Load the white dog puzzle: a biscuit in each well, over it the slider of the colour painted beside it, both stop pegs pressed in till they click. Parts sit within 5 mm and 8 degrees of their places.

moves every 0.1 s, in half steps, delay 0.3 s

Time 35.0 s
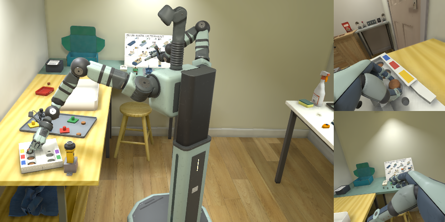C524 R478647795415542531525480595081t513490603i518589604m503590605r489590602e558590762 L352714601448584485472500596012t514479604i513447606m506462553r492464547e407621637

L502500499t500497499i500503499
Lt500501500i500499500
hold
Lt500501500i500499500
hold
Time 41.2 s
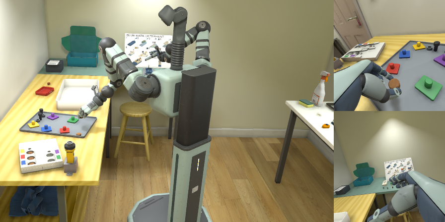C524 R479646795415542531525480595081t513490603i518589604m503590605r489590602e558590762 L393705678451583525545500589011t513478604i512444605m506464557r492466550e429604679

L492498414498462500500
L492498416500460500500
L491500420500460500500
L490500421500462500500
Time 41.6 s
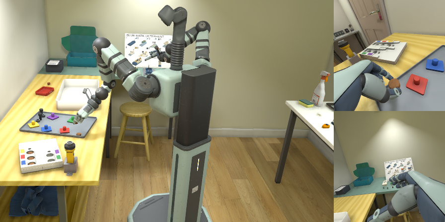C524 R478647795415542531525480595081t513490603i518589604m503590605r489590602e558590762 L391704661447584512522500598011t513478604i512444605m506464557r492466550e425604672

L491498420500462500500e476506447
L493498420500462500500e477506443
L491498418500462500500
L491500418498462500500
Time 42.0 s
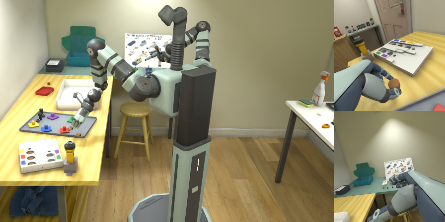C524 R478647795415542531525480595081t513490603i518589604m503590605r489590602e558590762 L388704641446584495490499600011t513478604i512444605m506464557r492466550e418604659

L491498418498462501500
L490498413500462502500
L489498411500462500500
L488498404500462500500
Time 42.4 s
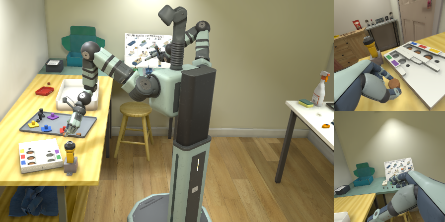C524 R478646795415542531525480595081t513490603i518589604m503590605r489590602e558590762 L386705623450584480463500593011t513478604i512444605m506464557r492466550e415606648

L488498398498464500500
L490500405498470500500
L493504420500478500500
L493510443500486502500
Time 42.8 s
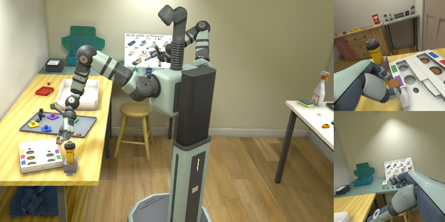C524 R478647795415542531525480595081t513490603i518589604m503590605r489590602e558590762 L384704606456584468441499581011t513478604i512444605m506464557r492466550e414607639

L497514462
L500510482
hold
hold
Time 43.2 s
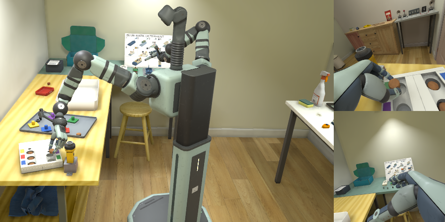C524 R478646795415542531525480595081t513490603i518589604m503590605r489590602e558590762 L382706589462584461428500569011t513478604i512444605m506464557r492466550e412611631

hold
hold
hold
L504498501
hold
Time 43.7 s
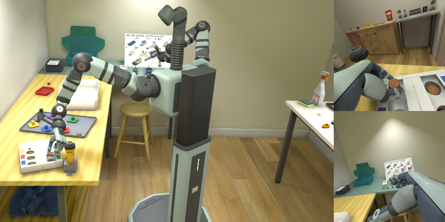C524 R478647795415542531525480595081t513490603i518589604m503590605r489590602e558590762 L381707586462584461428500569011t513478604i512444605m506464557r492466550e411613630

L504496501
hold
L504498501
hold
L502508500
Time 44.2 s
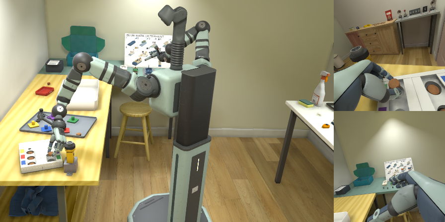C524 R478647795415542531525480595081t513490603i518589604m503590605r489590602e558590762 L381707587462584461428500569011t513478604i512444605m506464557r492466550e411613630

L500522500
L498530500
L500528498
L502518499
hold
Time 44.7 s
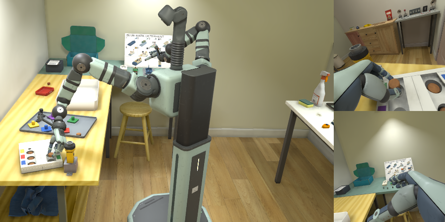C524 R478646795415542531525480595081t513490603i518589604m503590605r489590602e558590762 L381711587462584461427500569011t513478604i512444605m506464557r492466550e410616630

hold
hold
L502498500
Lt501497500i501503500
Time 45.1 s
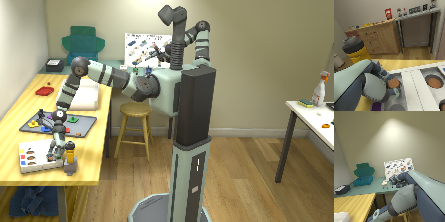C524 R478647795415542531525480595081t513490603i518589604m503590605r489590602e558590762 L381714587462584461428500569011t513478604i512444605m506464557r492466550e409618630

L502500500t499500500i500501500
Lt500501500i500499500
hold
Lt500501500i500499500
Lt500501500i500499500
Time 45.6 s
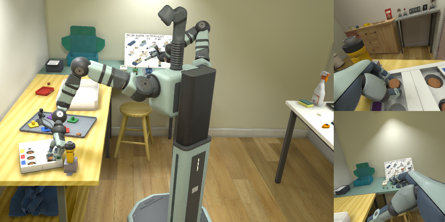C524 R478646795415542531525480595081t513490603i518589604m503590605r489590602e558590762 L381714587462584461428500569012t512478605i512443606m506464557r492466550e409618630

L502498500t500505500i500495500
L501498502t500508500i500492500m500500503r500500503
L501492504t500509500i500492500m500500504r500501504
L498486508t500506500m499500504r500501504
L498474508i500496500
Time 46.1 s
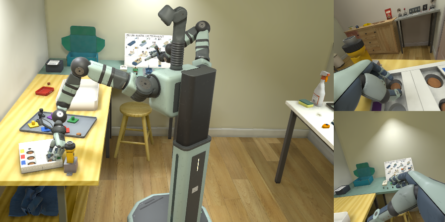C524 R478647795415542531525480595081t513490603i518589604m503590605r489590602e558590762 L381714587462584461428500569016t512481605i512441606m506464557r492466550e409618630

L500458508i500498500m500500502r500500502
L505450512500508500500
L509450523500518498500
L511460530499528496500
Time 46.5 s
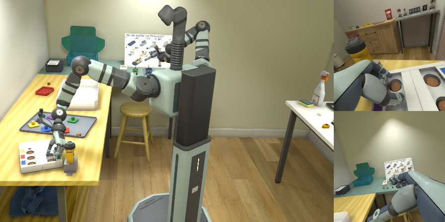C524 R478647795415542531525480595081t513490603i518589604m503590605r489590602e558590762 L380711588462584461428500569028t512489605i512432606m505464561r492467554e410615631

L510474533499534498500
L510486535499536498500
L512494536499538496500
L511498531499538496500e509486506
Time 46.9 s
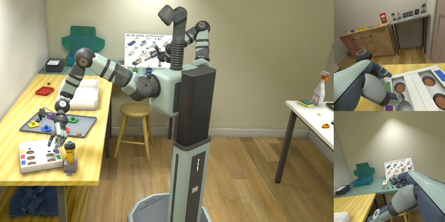C524 R478646795415542531525480595081t513490603i518589604m503590605r489590602e558590762 L381702593459584465436501577029t512489605i512432606m506464562r492467556e414607632

L511500530499538498500
L511500530499538498500
L509500529499538498500
L509502529501536496500
